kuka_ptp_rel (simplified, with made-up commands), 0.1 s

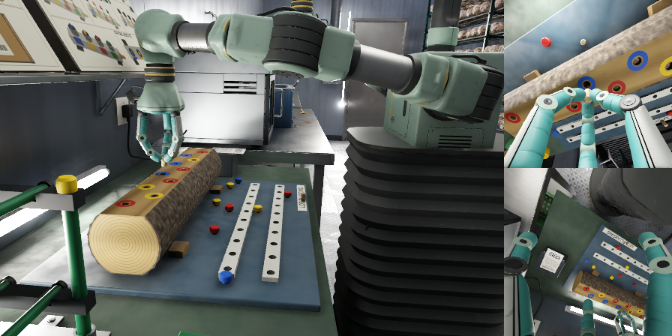R joints 119 31 -72 109 -110 142 123, 362 -125 338, 0 0 -100, 0 100 0, 142, tips 0 -82 147, 71 41 147, -71 41 147. L joints 103 23 -101 51 -115 115 -99, 645 237 157, -1 0 -100, 4 -100 0, 7, tips 0 12 146, 11 -6 146, -10 -6 146. Torso joints 324. Base. Camera 392 957 331, 9 -96 -26, -100 -10 2

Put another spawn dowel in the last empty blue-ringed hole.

L: PTP_REL {A1 -0.04, A2 -0.22, A3 -0.10, A4 -0.57, A5 0.07, A6 -0.01, A7 -0.35}
L: GRIP(0.0)
